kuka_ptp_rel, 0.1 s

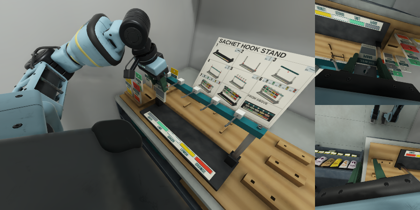R joints 120 38 -61 120 -73 115 -114, 393 -163 1069, 0 0 -100, -34 94 0, 32. L joints 107 81 -55 128 88 -95 45, 436 380 1040, 38 0 -93, 1 100 0, 54. Torso joints 387. Base. Head 51 41. Camera 174 65 1298, 47 58 -66, 78 -63 0

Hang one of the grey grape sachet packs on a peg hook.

L: GRIP(43.7)
